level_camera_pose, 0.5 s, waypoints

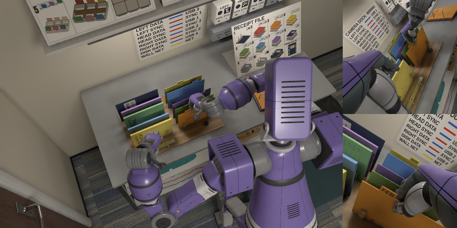R 60 1280 690, -10 99 1, -40 -5 91, 0, tips 15 39 125, 24 53 126, 6 53 126, -10 40 66. L -103 1131 424, 0 100 0, -24 0 -97, 96, tips 15 12 123, 21 -106 124, 4 -106 125, -13 -107 122. Base. Camera 1432, -3 89 46, 100 4 0
R515820422490599501460495591000t500500500i500500500m500500500r500500500 L474783356500600500476500403096t500500500i500500500m500500500r500500500 B500500500

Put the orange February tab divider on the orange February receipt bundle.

R520803424493600493464504593000t502516493i498493498m499492496r500500494
